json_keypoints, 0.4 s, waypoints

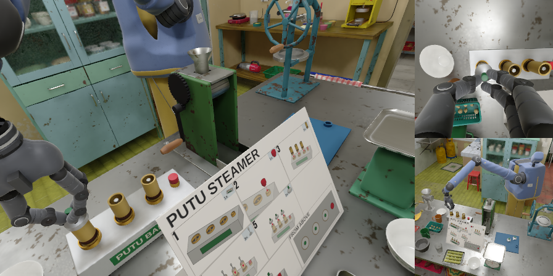R 109 -1110 191, -2 8 -100, 68 73 5, 1, tips 0 -15 177, 15 14 178, -15 4 176. Base. Camera 470 -1295 529, -23 77 -59, 97 20 -11
{"arm": {"points": [111.4, -1120.0, 310.8, 101.6, -1118.0, 190.8, 116.3, -1102.4, 191.8], "thumb": [0.0, -14.7, 176.7], "index": [15.2, 14.1, 178.1], "middle": [-15.2, 4.2, 176.1]}, "base": [0.0, 0.0, 0.000]}

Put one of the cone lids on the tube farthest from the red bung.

{"arm": {"points": [111.3, -1119.8, 300.5, 102.3, -1117.4, 180.5, 115.9, -1102.8, 181.4], "thumb": [0.0, -9.3, 174.9], "index": [15.2, 5.0, 174.8], "middle": [-15.2, 4.6, 176.1]}}
